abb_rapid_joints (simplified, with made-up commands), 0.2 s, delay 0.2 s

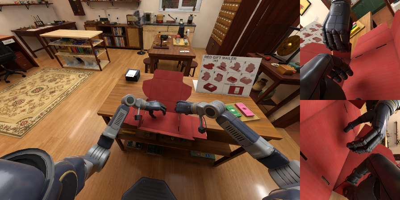R joints 55 60 -85 98 68 -50 -57, 543 -128 873, 56 -6 -82, 11 99 0, 0, tips 14 38 123, 21 50 125, 8 50 124, -12 51 122, -28 69 110. L joints 20 31 -35 83 65 -73 -54, 513 8 848, 11 -35 -93, -29 89 -36, 48, tips 16 -16 123, 21 -80 125, 4 -80 125, -12 -80 122, -27 -82 109. Torso joints 529. Base. Camera 108 11 1393, 70 10 -71, 14 -99 0
T_ROB_R: MoveAbsJ [54.6,60.2,-85.1,98.1,67.5,-50.0,-57.4], v10, fine, tool0;
T_ROB_R: g_MoveTo 0.0;
T_ROB_R: Set_thumb [14.5,38.4,123.3];
T_ROB_R: Set_index [20.6,49.6,125.3];
T_ROB_R: Set_middle [8.2,50.3,124.3];
T_ROB_R: Set_ring [-12.2,50.8,122.3];
T_ROB_R: Set_little [-27.7,69.0,109.5];
T_ROB_L: MoveAbsJ [20.1,31.1,-34.5,83.2,65.2,-73.4,-54.5], v10, fine, tool0;
T_ROB_L: g_MoveTo 48.4;
T_ROB_L: Set_thumb [16.1,-16.2,123.4];
T_ROB_L: Set_index [21.0,-79.6,125.3];
T_ROB_L: Set_middle [4.1,-79.5,124.8];
T_ROB_L: Set_ring [-12.4,-80.2,121.6];
T_ROB_L: Set_little [-27.4,-81.9,109.3];
Set_torso [529.3];
Set_base [0.0,0.0,0.0];

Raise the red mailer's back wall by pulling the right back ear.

T_ROB_R: MoveAbsJ [55.2,58.8,-86.3,99.1,64.4,-48.9,-55.4], v30, fine, tool0;
T_ROB_R: g_MoveTo 0.1;
T_ROB_R: Set_thumb [21.1,76.4,100.2];
T_ROB_R: Set_index [18.7,24.8,111.7];
T_ROB_R: Set_middle [5.2,39.6,118.4];
T_ROB_R: Set_ring [-10.8,42.6,118.3];
T_ROB_L: MoveAbsJ [19.9,30.1,-34.4,81.1,66.1,-72.0,-57.7], v50, fine, tool0;
T_ROB_L: g_MoveTo 63.6;
T_ROB_L: Set_thumb [4.5,-1.1,122.9];
T_ROB_L: Set_index [21.0,-79.7,125.3];
T_ROB_L: Set_middle [4.1,-79.7,124.8];
T_ROB_L: Set_ring [-12.5,-80.0,121.6];
Set_torso [527.9];
Set_base [0.2,0.0,0.0];
